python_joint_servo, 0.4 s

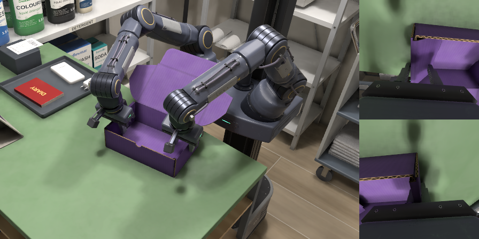R joints -3 62 23 50 -35 98 16, 565 -118 22, -32 -5 -95, 18 -98 0, 9. L joints -18 50 -12 61 2 93 22, 519 103 64, -37 -14 -92, 20 -98 7, 45. Torso joints 462. Base. Camera 1268 599 881, -64 -44 -63, -62 78 8
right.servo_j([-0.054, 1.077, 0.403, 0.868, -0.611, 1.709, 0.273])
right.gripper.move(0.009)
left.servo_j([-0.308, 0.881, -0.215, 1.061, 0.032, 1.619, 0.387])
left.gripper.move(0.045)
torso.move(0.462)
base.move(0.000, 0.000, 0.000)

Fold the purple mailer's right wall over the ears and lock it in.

right.servo_j([-0.054, 1.096, 0.401, 0.845, -0.605, 1.735, 0.270])
right.gripper.move(0.000)
left.servo_j([-0.310, 0.917, -0.238, 1.095, -0.022, 1.574, 0.371])
left.gripper.move(0.005)
